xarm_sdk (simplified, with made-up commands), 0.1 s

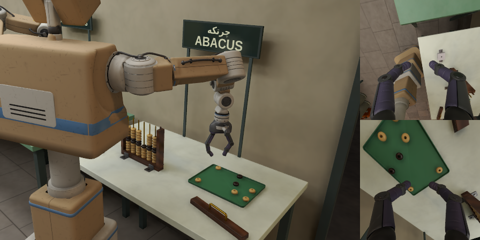R 411 -442 136, 0 1 -100, -49 87 1, 39, tips 0 -28 146, 0 27 147. L 359 328 284, 0 0 -100, 89 -45 0, 39, tips 0 28 146, 0 -28 147. Base. Camera -742 -667 712, 88 31 -35, 34 -94 4
right.set_servo_cartesian([411.4, -441.6, 135.8, 179.6, 0.0, -150.6])
right.set_gripper_position(265)
right.move_thumb(0.0, -28.5, 146.4)
right.move_index(0.0, 27.4, 147.1)
left.set_servo_cartesian([358.5, 327.8, 283.9, -179.9, 0.1, 63.4])
left.set_gripper_position(264)
left.move_thumb(0.0, 28.2, 145.9)
left.move_index(0.0, -27.6, 147.1)
base.move(0.0, 0.0, 0.0)

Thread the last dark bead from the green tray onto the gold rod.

right.set_servo_cartesian([409.3, -492.3, 107.2, 180.0, 0.2, -150.6])
right.set_gripper_position(268)
right.move_thumb(0.0, -28.5, 146.3)
right.move_index(0.0, 27.3, 147.1)
left.set_servo_cartesian([358.6, 327.7, 284.1, -179.9, 0.1, 63.3])
left.move_thumb(0.0, 27.5, 146.0)
left.move_index(0.0, -27.7, 147.0)
